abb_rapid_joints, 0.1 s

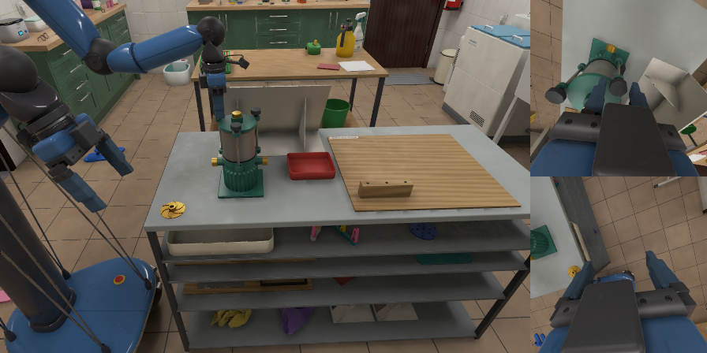R joints 7 -6 133 0 -102 0, 448 -261 328, 43 -5 -90, -11 -99 0, 94. L joints -3 26 82 0 -109 -164, 584 191 262, 0 0 -100, -22 98 1, 43. Torso joints 845. Base. Camera 729 -718 682, -1 80 -59, 100 0 -1
T_ROB_R: MoveAbsJ [7.2,-5.9,133.5,0.4,-101.8,-0.4], vmax, fine, tool0;
T_ROB_R: g_MoveTo 94.0;
T_ROB_L: MoveAbsJ [-2.9,26.1,82.3,-0.2,-108.7,-164.5], vmax, fine, tool0;
T_ROB_L: g_MoveTo 43.4;
Set_torso [845.0];
Set_base [0.0,0.0,0.0];

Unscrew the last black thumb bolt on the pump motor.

T_ROB_L: MoveAbsJ [-3.0,25.9,82.7,-0.3,-108.7,-164.5], vmax, fine, tool0;
T_ROB_L: g_MoveTo 3.4;
